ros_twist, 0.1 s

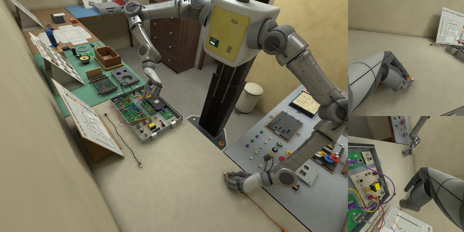R 573 -48 199, 64 17 -75, -26 97 0, 15, tips 15 29 134, 16 73 135, 7 47 80, -11 44 72. L 455 462 7, 2 -71 -71, -100 -3 0, 0, tips 17 -39 134, 18 -62 135, 7 -47 79, -11 -43 70. Base. Camera 896 491 760, -47 -48 -74, -77 63 7

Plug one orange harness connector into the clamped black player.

right_twist: {linear: {x: 0.000, y: 0.000, z: 0.000}, angular: {x: 0.00, y: 0.00, z: 0.00}}
right_gripper: {position: 0.014}
right_thumb: {thumb_x: 0.000, thumb_y: 0.000, thumb_z: 0.000}
right_index: {index_x: 0.000, index_y: 0.000, index_z: 0.000}
right_middle: {middle_x: 0.000, middle_y: 0.000, middle_z: 0.000}
right_ring: {ring_x: 0.000, ring_y: 0.000, ring_z: 0.000}
left_twist: {linear: {x: 0.000, y: 0.000, z: 0.000}, angular: {x: 0.00, y: 0.00, z: 0.00}}
left_gripper: {position: 0.000}
left_thumb: {thumb_x: 0.003, thumb_y: -0.032, thumb_z: -0.025}
left_index: {index_x: 0.010, index_y: 0.036, index_z: -0.034}
left_middle: {middle_x: 0.000, middle_y: -0.008, middle_z: -0.017}
left_ring: {ring_x: 0.000, ring_y: -0.001, ring_z: -0.013}
cmd_vel: {linear: {x: 0.000, y: 0.000}, angular: {z: 0.00}}
